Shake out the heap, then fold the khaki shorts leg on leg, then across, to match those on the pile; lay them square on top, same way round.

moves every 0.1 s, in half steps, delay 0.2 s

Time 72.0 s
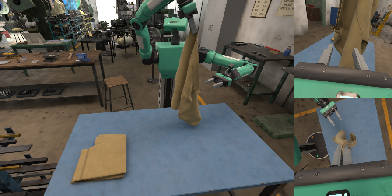C532 R554525447542591501503500400004e484515516 L592603457411510456455500590051e708610545

hold
hold
hold
hold
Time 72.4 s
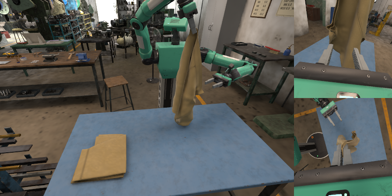C532 R554525447542591501503500400004e484515516 L592603457411510456455500590051e708610545

hold
hold
hold
hold
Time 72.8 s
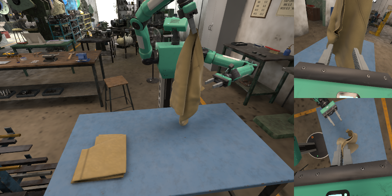C532 R554525447542591501503500400004e484515516 L592603457411511456455500590051e708610545

hold
hold
hold
hold
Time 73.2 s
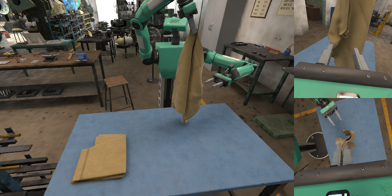C532 R554525447542591501503500400004e484515516 L592603457411511456455500590051e708610545

hold
hold
hold
hold
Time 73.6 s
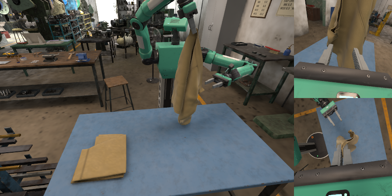C532 R554525447542591501503500400004e484515516 L592603457411511456455500590051e708610545

hold
hold
hold
hold
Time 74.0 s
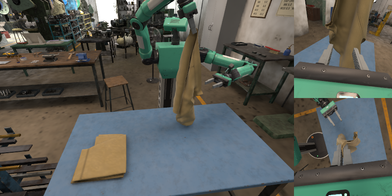C532 R554525447542591501503500400004e484515516 L592603457411511456455500590051e708610545

hold
hold
hold
hold
